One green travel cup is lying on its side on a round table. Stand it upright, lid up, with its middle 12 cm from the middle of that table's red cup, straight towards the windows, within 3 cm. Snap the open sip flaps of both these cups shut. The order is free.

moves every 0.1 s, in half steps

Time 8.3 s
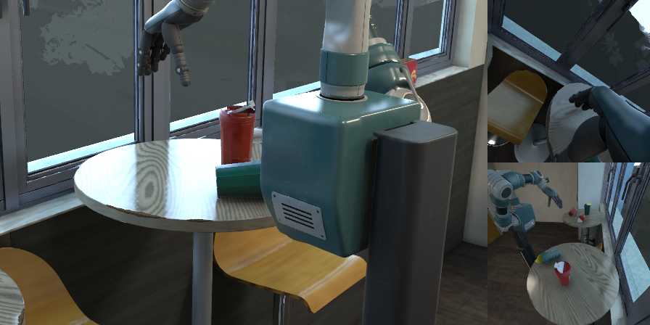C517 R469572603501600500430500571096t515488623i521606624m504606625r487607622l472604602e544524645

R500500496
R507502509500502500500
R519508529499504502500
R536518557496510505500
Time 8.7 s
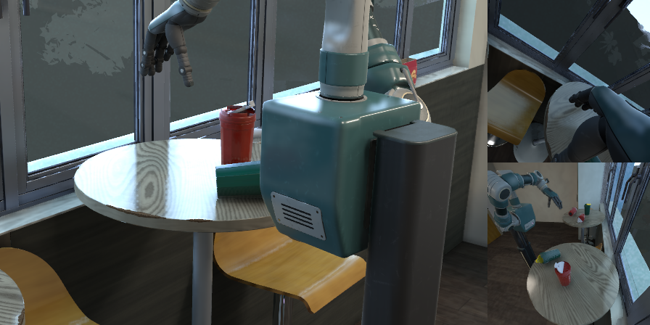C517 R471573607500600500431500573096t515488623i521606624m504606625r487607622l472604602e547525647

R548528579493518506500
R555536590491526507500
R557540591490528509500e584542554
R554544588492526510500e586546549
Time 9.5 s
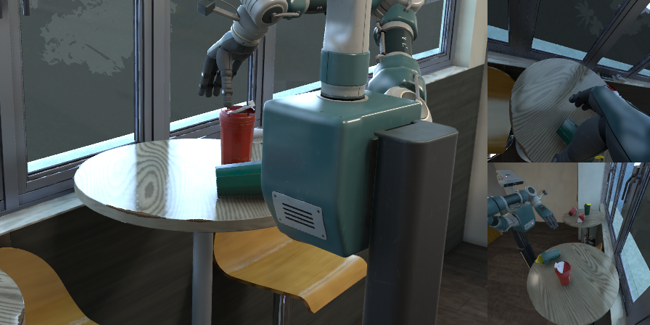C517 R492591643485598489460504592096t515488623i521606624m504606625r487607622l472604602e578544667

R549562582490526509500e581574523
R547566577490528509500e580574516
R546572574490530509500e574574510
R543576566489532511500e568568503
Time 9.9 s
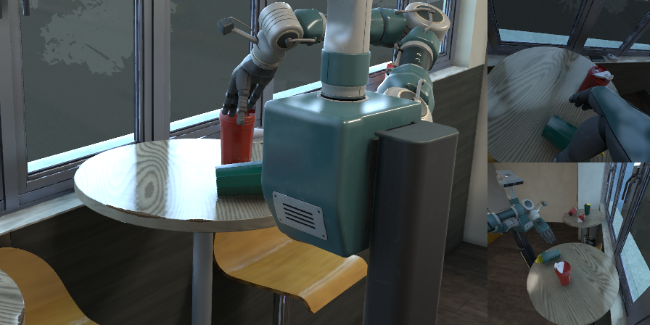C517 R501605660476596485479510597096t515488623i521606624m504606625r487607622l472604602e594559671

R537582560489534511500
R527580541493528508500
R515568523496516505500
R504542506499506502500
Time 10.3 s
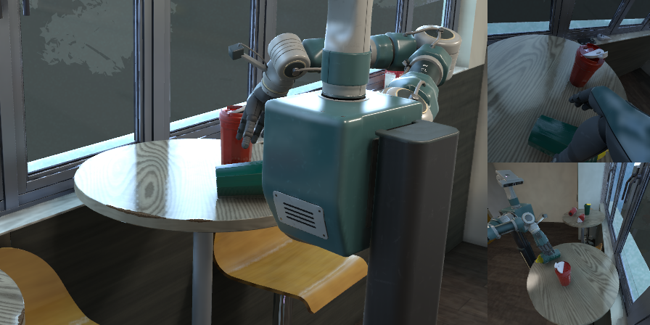C517 R505620668469594484494514599096t515488623i521606624m504606625r487607622l472604602e602569671

R501518498
hold
hold
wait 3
R498498495
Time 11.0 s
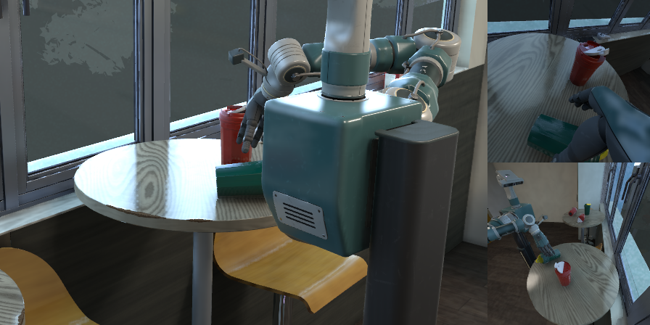C517 R505621667469594485494514599096t515488623i521606624m504606625r487607622l472604602e602570671

hold
hold
R500498496
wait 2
R501516496
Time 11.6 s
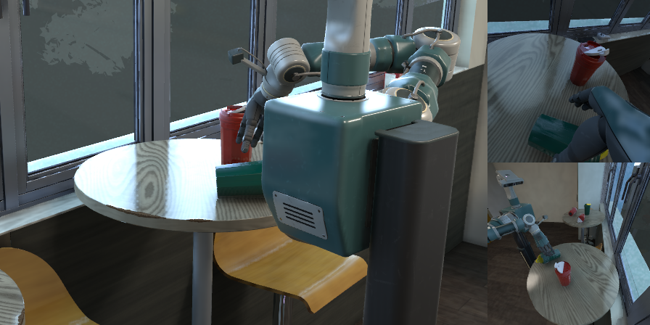C517 R505621667469594485494514599096t515488623i521606624m504606625r487607622l472604602e602570672

R500536496t500502501i500498501m500497500r500497500l500498501
R500558494t500503501m500499500r500495500l500497502
R497568492t500512503i500494502m500497501r500496500
R497568492t500503501i500497501m500497500
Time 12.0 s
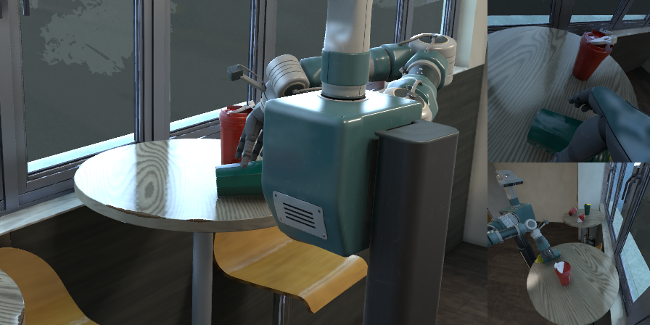C517 R505631667469594485494514599096t515492624i521603625m504605625r488602622l472602604e601574673

R495556491t500510502i500495501e489512506
R497542492t500496499i500501500m500500499
R497530492t500501500i500501500m500501500
R500518494t500494499i500504499m500499500
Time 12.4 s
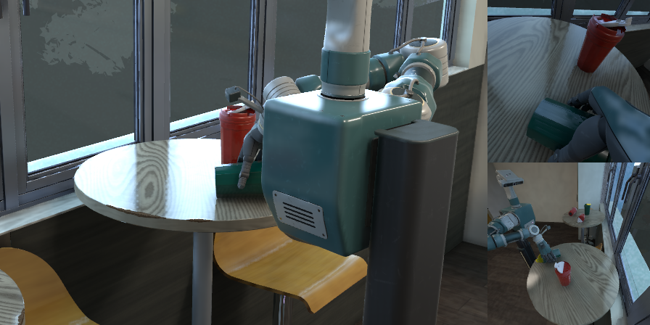C517 R504641666469594485494514599091t515495625i521599626m504603625r488602622l472601604e598576674

Rm500499500
hold
Rt500501500m500497500r500497500
Rt500504500i500498500m500495500r500495500
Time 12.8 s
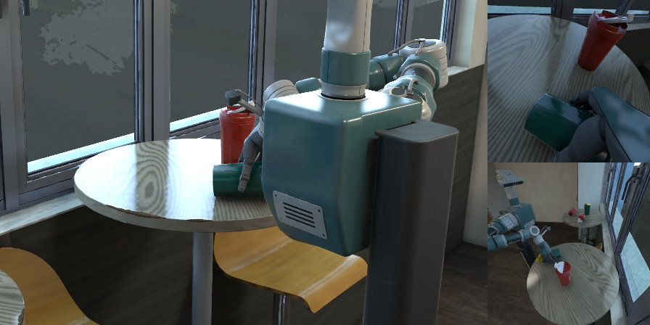C517 R505641666469594485494514599093t515493624i521601626m504600625r488601622l472601604e598576674

Rt500505500m500495500r500495500
Rt500504500i500497500m500495500r500495500
Rt500504500i500497499m500495500r500495500
Rt500504500i500497500m500495500r500495500
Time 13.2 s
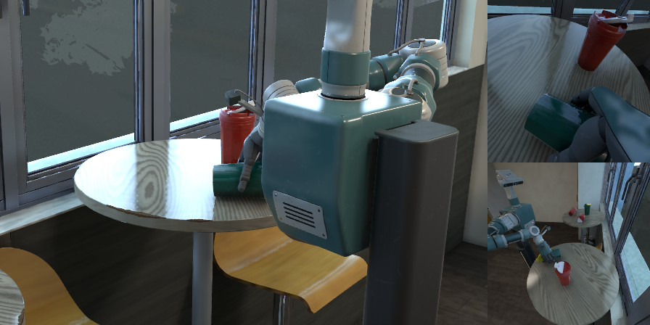C517 R505641666469594485494514599081t515499625i521596626m504594625r488594622l472601604e598576674

Rt500504500i500497500m500495500r500495500
Rt500504500i500495500m500495500r500495500
Rt500499500i500496500m500495500r500495500
Ri500497500m500495500r500495500
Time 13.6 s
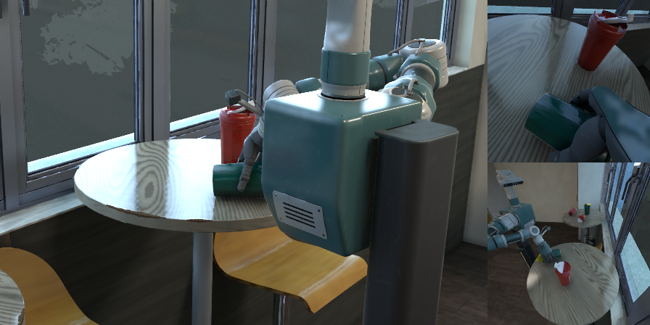C517 R505641666469594485494514599074t515501625i521592626m504588625r488588622l472601604e598576674

Ri500496500m500495500r500495500
Rm500495500r500495500
Ri500496500m500501500r500495500
Ri500496500r500495500
Rt500505501i500499500m500499500r500499500
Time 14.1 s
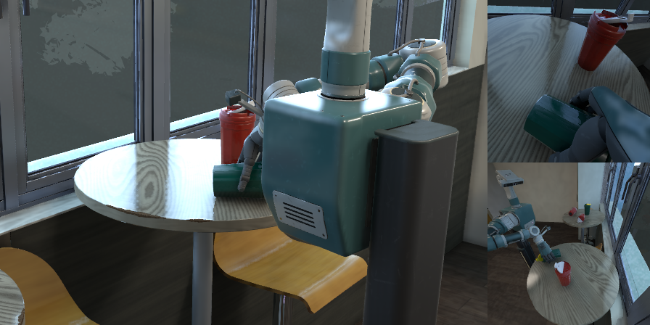C517 R505641666469594485494514599074t515498624i521588626m504587625r488582622l472601604e598576674

Rt500517501i500494500m500494499r500498500
Rt501529500i500488500m500491499l500499501
Rt501531499i500485500m500491499r500496500
R499496497t501528498i500483499m500490499r500495499
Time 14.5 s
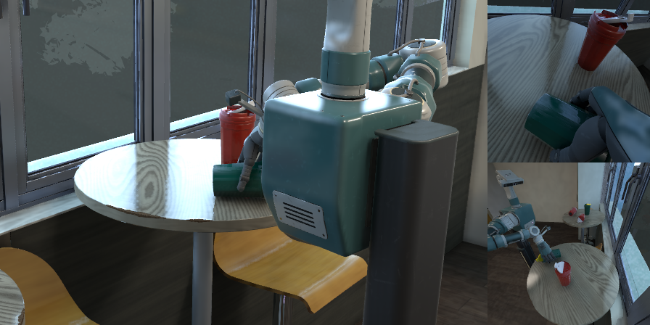C517 R505641666469594485494514599068t516504625i521589626m504585625r487583622l472600605e598576674

R493480497501500498500t500527498i500482499m500489498r500494499
R484464498504498495500l500501500
R459452501508494486500
R435452502510490476500
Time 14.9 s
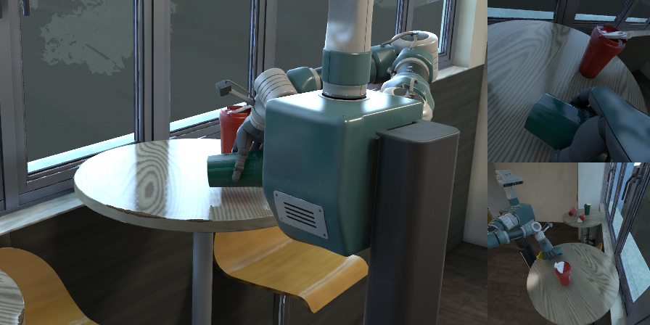C517 R500635666475596487492511599068t516504625i521588626m504585625r487582622l472600605e593572675

R414458507512488468500t499527498l500498501
R408466509513488466500e368442497
R412474511512490470500
R427478512511492477500
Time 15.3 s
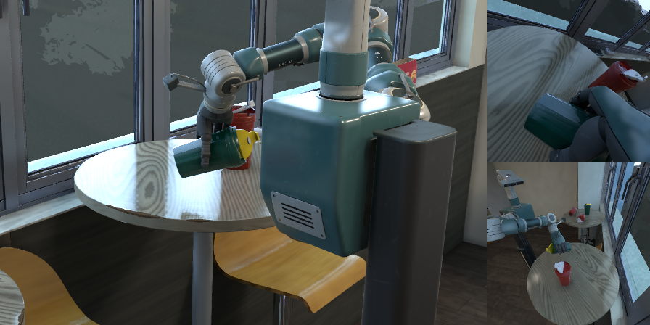C517 R482629669497600494486506599068t516503625i521588626m504584625r487582621l472598606e566561675

R458488507l500499500
R486494503503498497500
R501498498
R501498496500500500500t497529498r501495500l499500500
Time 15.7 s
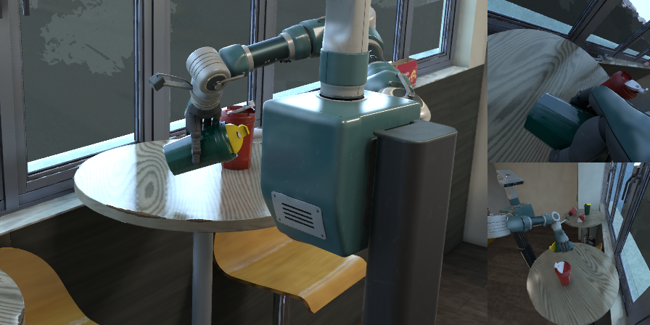C517 R479628671501600496485504599068t517503625i521587626m504584625r487581621l472596607e560560674

hold
hold
R492476503502496494500
R487456512504494489500
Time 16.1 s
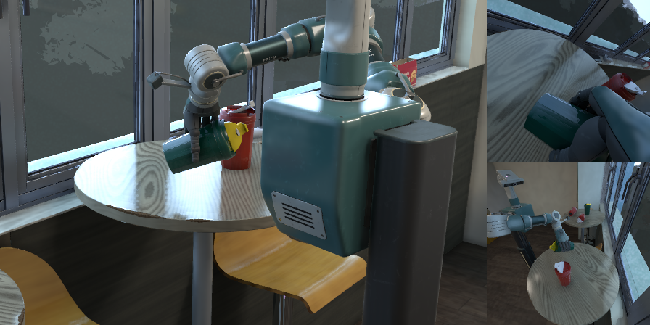C517 R478625671503600497484504599068t517503625i521587626m504584625r488581622l472595607e559559674

R475450525508488480500
R467464534512484470500t496529498m501491499l501501500
R461476551514482465500
R457484560514484465500t495529498l501502499
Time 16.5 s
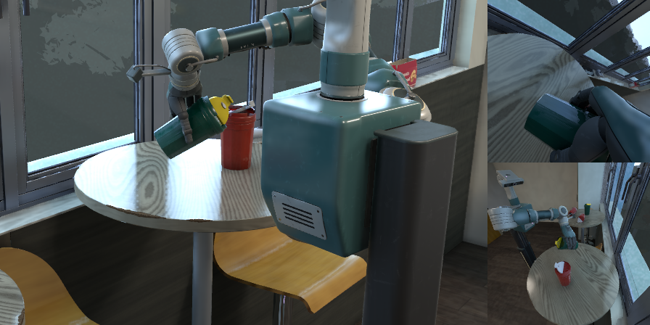C517 R472619680524597506473501596068t515503625i521587626m504584625r488582622l472596606e550555670

R460488568513484466500l500504498
R466492570513482466500
R473496573513480466500t498528498i500484499l499503498
R480500574515482467500t500528498l499503498
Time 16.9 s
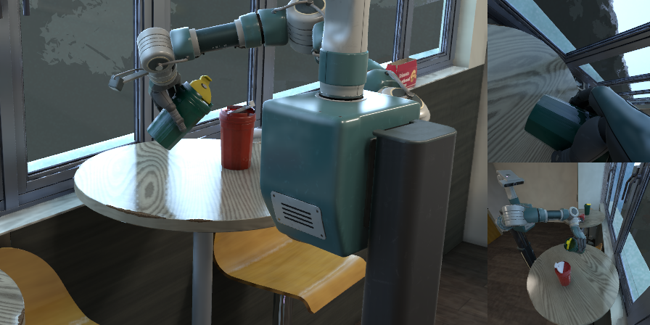C517 R466617696544588518462501592068t513503624i521587626m504585626r488582622l472600604e538556666

R488506575515482467500l499504498
R494508575515482467500i499484499l501489505
R502514576513480466500l501501500
R509516576513480466500
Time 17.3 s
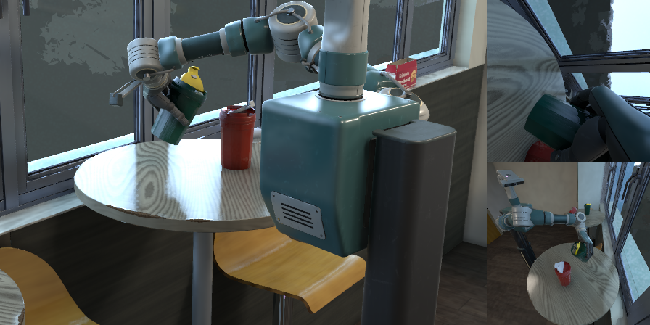C517 R466619713560573532451503587068t515503624i521587626m504584626r488582622l472599605e530560664

R516520579515482467500t500528498l500504498
R523520578515482467500l499502499e488544508
R529524574513482466500e497546512
R535526570513482466500e501542513
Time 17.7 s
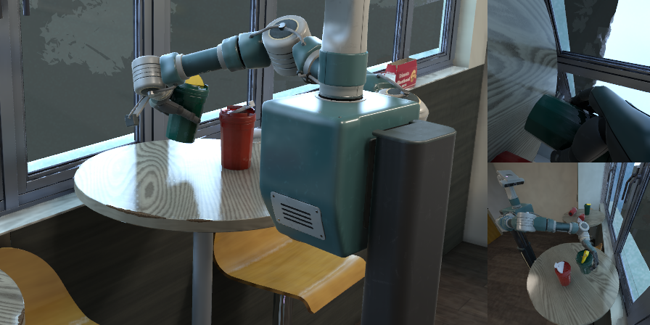C517 R471623729570554546441508581068t515503624i521587626m504584626r488582622l471603603e528567665

R533528558513482466500e503544514
R529530546512482468500e506542513
R521534530510486476500
R515532517508492486500
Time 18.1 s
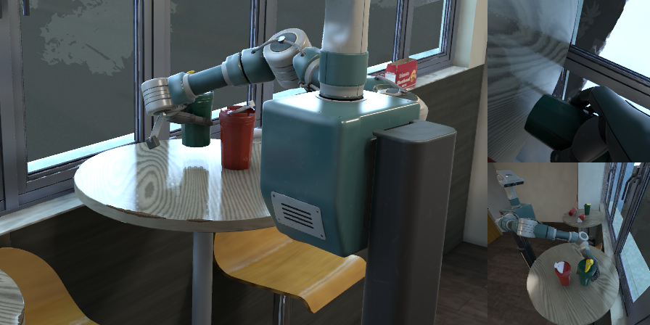C517 R476629739574536557435514575068t515503624i521587626m504584626r488582622l471603603e529574668

R507522505
hold
hold
hold
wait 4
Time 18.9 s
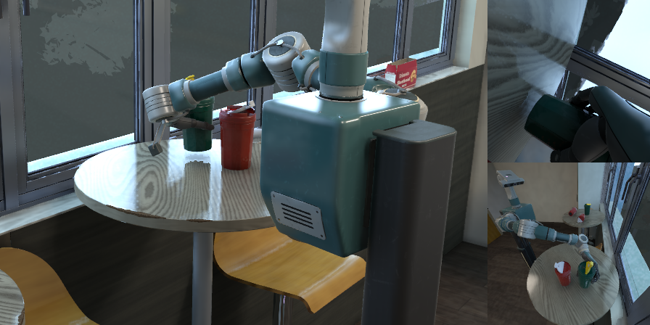C517 R477631740574535558435514575068t515503624i521587626m504584626r488582622l471603603e529576668

R503510493500500504500
R503522493499500508500
R503526493
R500520496t501521500i500488500m500493499r500496499
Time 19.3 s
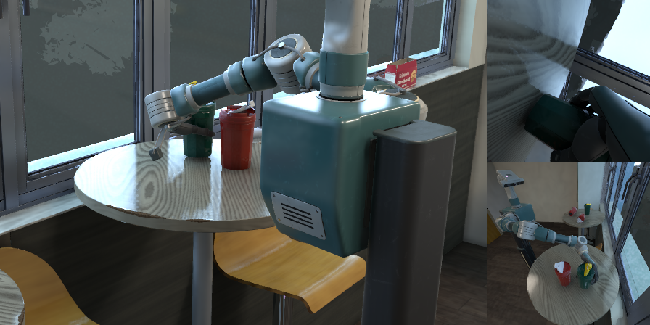C517 R477636739572538558434512575068t515503624i521587626m504584626r488582622l471603603e530577669

R500510496t500507500i500496500m500497500r500499500
Rt500499500i500501500m500501500r500501500
Rt499499500i500501500r500502500l500501499
Rt499499500i500502500m500502500r500502500
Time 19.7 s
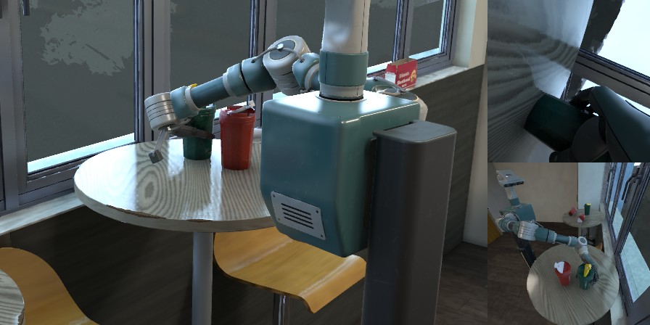C517 R477637739572538558434512575072t515501624i521589625m504586626r488584622l471603603e529578669

Rt499499500i500502500m500502500r500503500
Rt499495500i500506500m500508500r500507500l500500501
Rt500491500i500511500m500515500r500517500l501499501
Rt500490499i500510500m500514500r500516500l501500500
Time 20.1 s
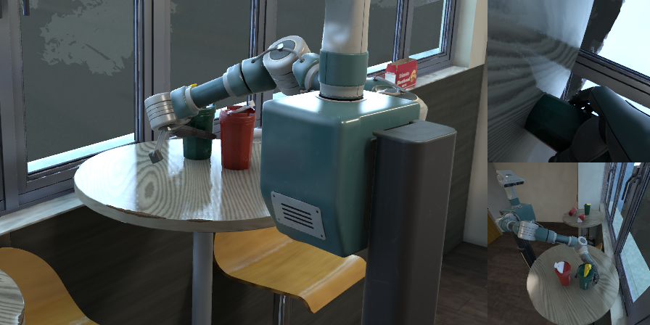C517 R477637739572538558434512574090t515493624i521599626m504597626r488596622l472603603e529578669

Rt500495500
hold
hold
R498498493
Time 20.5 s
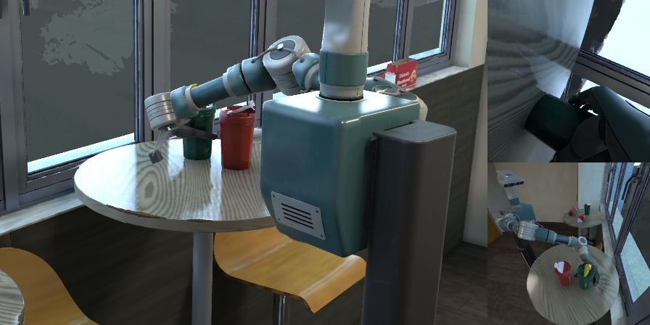C517 R477637739572538558434512574096t515490624i521602626m504602626r488602622l473603603e529578669

R487492484
R472484474
R450472457
R439460448e461504474
